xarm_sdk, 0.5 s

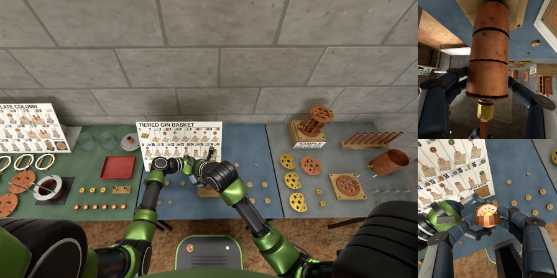R 418 1 259, 42 -12 -90, -28 -96 0, 36, tips 0 -27 145, 12 24 146, -12 26 146. L 419 1 150, -29 -82 -50, 94 -33 0, 58, tips 0 39 144, 12 -38 146, -12 -36 146. Base. Head 0 58. Camera 101 0 1000, 53 0 -85, 0 -100 0
right.set_servo_cartesian([417.6, 1.2, 259.5, -179.9, -25.8, -16.5])
right.set_gripper_position(240)
right.move_thumb(0.0, -27.5, 145.4)
right.move_index(11.5, 24.1, 146.3)
right.move_middle(-11.5, 26.3, 146.2)
left.set_servo_cartesian([419.2, 0.9, 149.9, 179.5, 60.0, 70.1])
left.set_gripper_position(393)
left.move_thumb(0.0, 38.6, 144.4)
left.move_index(11.5, -37.7, 146.4)
left.move_middle(-11.5, -35.8, 146.5)
base.move(0.0, 0.0, 0.0)
head.move(0.0, 58.0)

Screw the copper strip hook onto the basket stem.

right.set_servo_cartesian([417.8, 1.5, 261.9, -180.1, -25.6, -21.3])
right.set_gripper_position(142)
right.move_thumb(0.0, -24.2, 145.0)
right.move_index(11.5, 23.1, 146.3)
right.move_middle(-11.5, 23.8, 145.8)
left.set_servo_cartesian([419.2, 1.6, 149.3, 179.6, 60.0, 70.2])
left.set_gripper_position(292)
left.move_thumb(0.0, 11.7, 138.4)
left.move_index(11.5, -14.7, 141.5)
left.move_middle(-11.5, -13.9, 141.6)
base.move(0.1, -0.1, 0.0)
